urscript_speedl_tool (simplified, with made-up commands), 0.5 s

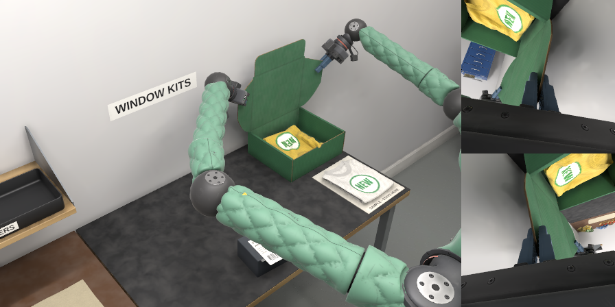R 334 949 1858, -70 67 -25, 34 0 -94, 5. L 26 948 1604, 38 67 64, -86 0 51, 5. Base. Camera 1223, -1 59 81, 100 2 0

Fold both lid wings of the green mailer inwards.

right: speedl(in_tool([-0.003, 0.002, 0.002, -0.01, 0.01, 0.00]), a=5)
right: rq_move(234)
left: speedl(in_tool([-0.001, -0.002, 0.002, 0.02, 0.01, 0.00]), a=5)
left: rq_move(234)
set_base([0.000, 0.000, 0.000])
